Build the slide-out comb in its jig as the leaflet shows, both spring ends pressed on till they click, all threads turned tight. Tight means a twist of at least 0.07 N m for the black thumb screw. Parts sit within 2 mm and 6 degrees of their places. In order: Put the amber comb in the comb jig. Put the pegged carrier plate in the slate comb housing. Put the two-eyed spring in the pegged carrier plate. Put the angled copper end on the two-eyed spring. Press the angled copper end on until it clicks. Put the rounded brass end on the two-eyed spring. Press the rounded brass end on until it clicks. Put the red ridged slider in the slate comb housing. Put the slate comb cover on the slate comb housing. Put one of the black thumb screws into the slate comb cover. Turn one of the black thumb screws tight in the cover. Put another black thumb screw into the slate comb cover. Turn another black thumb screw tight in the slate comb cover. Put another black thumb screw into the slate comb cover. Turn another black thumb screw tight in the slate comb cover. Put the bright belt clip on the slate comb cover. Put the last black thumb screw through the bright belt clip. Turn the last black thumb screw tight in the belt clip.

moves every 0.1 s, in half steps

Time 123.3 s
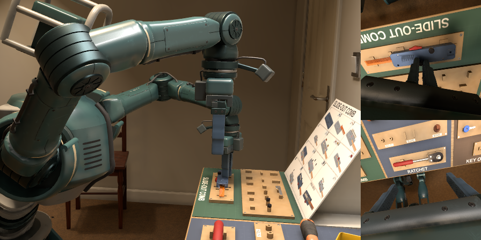C510 R519548451500600500492500400110e463507402 L539601567501600500560500580009e486538622

L500500500500624500500
L500500500500624500500
L500500500500624500500e502506500
L500500500500624500500
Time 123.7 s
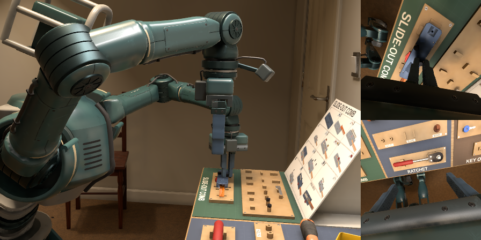C510 R519548451500600500492500400110e463507402 L539601567500600500600500504009e486540622

L500500500500624500500
L500500500500624500500e500506502
L500500500500624500500
L500500500500624500500
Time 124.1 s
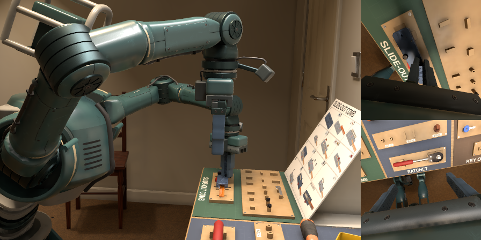C510 R519548451500600500492500400110e463507402 L539601567500600500565500424009e486541622

L500500500500624500500e500504502
L500500500500622500500
L500500500500624500500
L500500502500624500500e500506502
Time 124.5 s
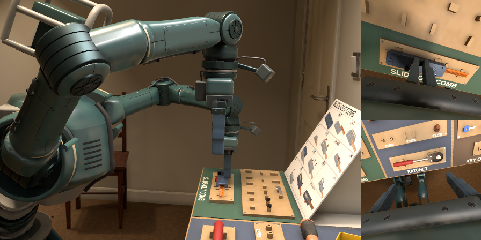C510 R519548451500600500492500400110e463507402 L539601567500600500482500402009e487543623

L500500502500616500500
L500500500500574500500
hold
L500500500500504500500
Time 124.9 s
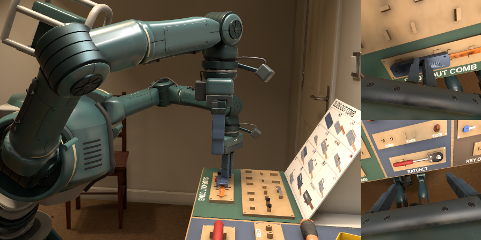C510 R519548451500600500492500400110e463507402 L539601567500600500442500418009e487543623

hold
L500500500500492500510
L500500500500452500506e498492500
L500500500500406500500
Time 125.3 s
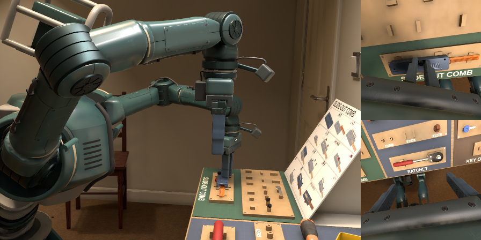C510 R519548451500600500492500400110e463507402 L539601568500600500462500407015e487543623

L500500500500382500500
L500500500500376500500e498490500
L500500500500376500500
L500498500500378500500
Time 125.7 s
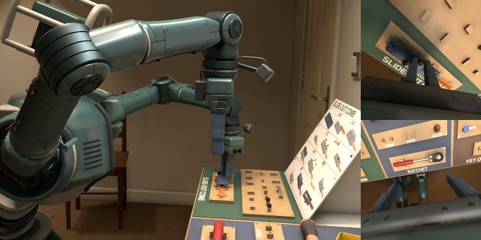C510 R519548451500600500492500400110e463507402 L539601567500600500548500412015e486541623

L500500500500376500500e498496501
L500500500500376500500
L499500498500376500500e501490496
L498500500500376500500
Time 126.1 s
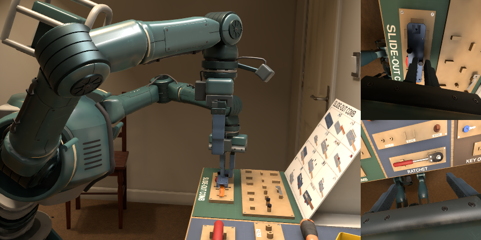C510 R519548451500600500492500400110e463507402 L539601567500600500596500471015e486540622

L500500500500376500500
L500500500500378500500e498492500
L500500500500376500500
L500500500500376500500e499488498
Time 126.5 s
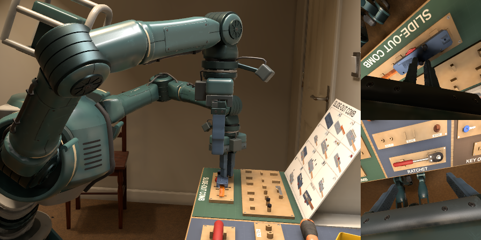C510 R519548451500600500492500400110e463507402 L539601567501600500576500565015e486539622

L500502500500376500500
L502500500498378500500
L500500500498376500500e499490498
L500500500500376500500
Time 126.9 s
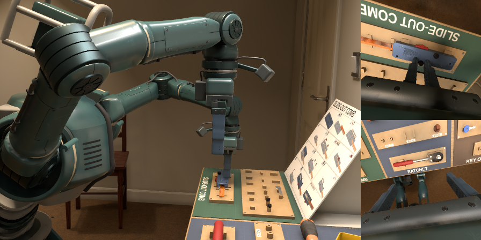C510 R519548451500600500492500400110e463507402 L539601568501600500498500600015e486537622

L500498500500376500500
L500500500500376500500e499490498
L500500500498376500500
L500500498500376500500e499488498
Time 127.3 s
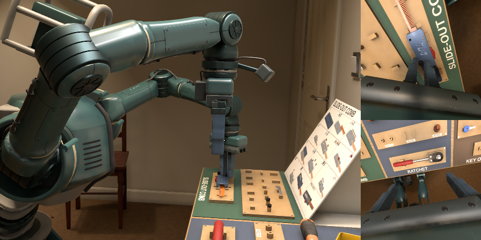C510 R519548451500600500492500400110e463507402 L539601567501600500421501561015e486535621

L500500500500378502500
L500500500500378502500e499486496
L500500500500376500500
L500500500500384500500
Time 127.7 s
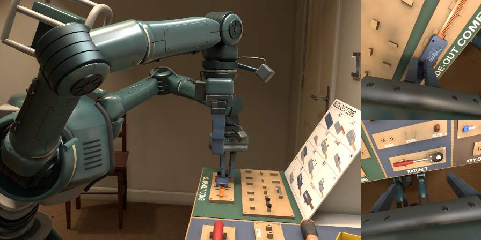C510 R519548451500600500492500400110e463507402 L539601567500600500402500478015e486533620

L498500500500426500500
L500500500500472500500
hold
L500500500500500500500
hold
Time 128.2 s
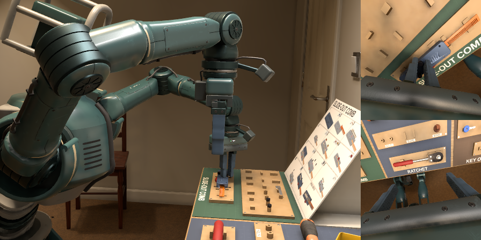C510 R519548451500600500492500400110e463507402 L539601567500600500410500457015e486532620

L500500500500508500485
L500500500500550500500e498498501
L500500502500594500500
L500500500500618500500
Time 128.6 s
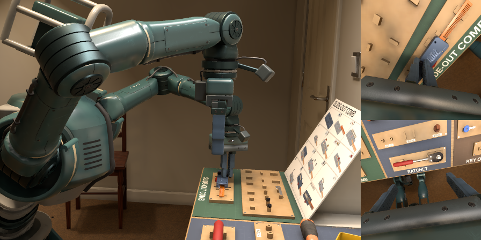C510 R519548451500600500492500400110e463507402 L539601567500600500401500489009e486533620

L500500500500622500500e499510506
L500500500500622498500
L500500500500622498500e499506504
L500500500500624500500
